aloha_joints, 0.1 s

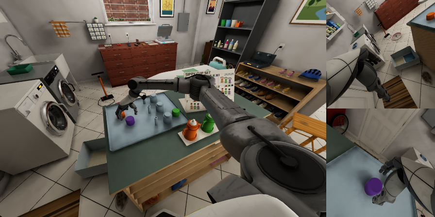R joints 74 43 -71 84 107 -56 -41, 696 -71 73, 0 0 -100, 5 100 0, 79, tips 11 3 134, 26 98 135, 7 99 135, -11 44 72. L joints -14 73 42 134 78 -90 28, 425 525 250, 0 0 -100, -100 0 0, 104, tips 9 10 133, 25 -112 135, 6 -113 135, -11 -113 131. Torso joints 726. Base. Head -27 40. Camera 131 -37 574, 68 -35 -65, -45 -89 0
[-0.240, 1.266, 0.739, 2.340, 1.361, -1.569, 0.493, 1.00, 0.009, 0.010, 0.133, 0.025, -0.112, 0.135, 0.006, -0.113, 0.135, -0.011, -0.113, 0.131, 1.298, 0.752, -1.231, 1.458, 1.875, -0.984, -0.708, 0.76, 0.011, 0.003, 0.134, 0.026, 0.098, 0.135, 0.007, 0.099, 0.135, -0.011, 0.044, 0.072, 0.726, 0.000, 0.000, 0.000, -0.472, 0.699]

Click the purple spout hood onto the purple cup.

[-0.243, 1.260, 0.734, 2.341, 1.354, -1.564, 0.491, 1.00, 0.009, 0.010, 0.133, 0.025, -0.112, 0.135, 0.006, -0.113, 0.135, -0.011, -0.113, 0.131, 1.283, 0.740, -1.238, 1.444, 1.868, -0.973, -0.721, 0.68, 0.012, 0.009, 0.134, 0.026, 0.092, 0.135, 0.007, 0.094, 0.135, -0.011, 0.043, 0.071, 0.729, 0.000, 0.000, 0.000, -0.471, 0.699]
